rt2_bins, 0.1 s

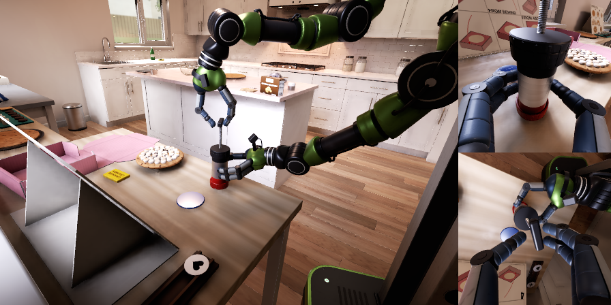R 612 128 212, -26 -1 -97, -96 -6 26, 24, tips 0 -21 145, 12 20 146, -12 20 146. L 605 124 61, 86 47 -22, 48 -88 1, 42, tips 0 30 145, 12 -29 146, -12 -30 146. Base. Camera 412 744 417, 24 -87 -42, -96 -28 3

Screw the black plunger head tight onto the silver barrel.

0 128 128 128 128 128 128 214 128 131 128 128 125 128 128 125 128 128 128 128 128 128 128 198 128 128 128 128 128 128 128 128 128 128 128 128
